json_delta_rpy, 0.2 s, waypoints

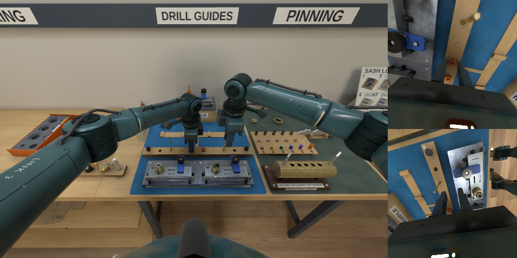R 523 -123 132, -1 0 -100, -100 -1 1, 27. L 567 11 49, -1 0 -100, 100 1 -1, 27. Base. Head 0 41. Camera 114 0 546, 75 0 -66, 0 -100 0

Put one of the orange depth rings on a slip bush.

{"right": {"position": {"x": -0.1, "y": 0.1, "z": 0.1}}, "left": {"position": {"x": -0.2, "y": 0.1, "z": -10.9}, "rotation": {"roll": 0.0, "pitch": -0.1, "yaw": 0.0}}, "base": {"forward": 0.1, "left": 0.0, "turn_left": 0.0}, "head": {"pan": -0.1, "tilt": -0.2}}
